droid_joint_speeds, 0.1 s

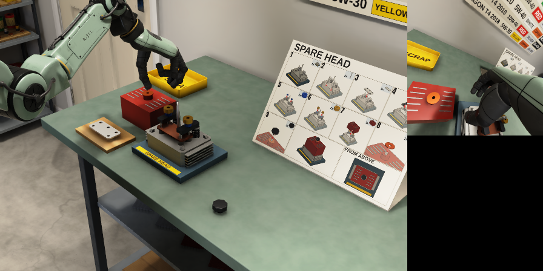R joints -29 40 70 -26 -83 44, 750 282 171, 0 1 -100, 95 -31 0, 47, tips 19 22 149, 31 86 150, 8 90 150, -14 48 79. Torso joints 752. Base. Camera 111 -810 785, 49 69 -53, 81 -58 0

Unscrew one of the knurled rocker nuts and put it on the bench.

[0.06, -0.05, 0.16, -0.26, -0.29, 0.32, 0.69, 0.000, 0.000, 0.000, 0.000, -0.017, 0.000, 0.000, 0.025, 0.000, 0.000, 0.000, 0.000, 0.000, 0.000, 0.000, 0.00]
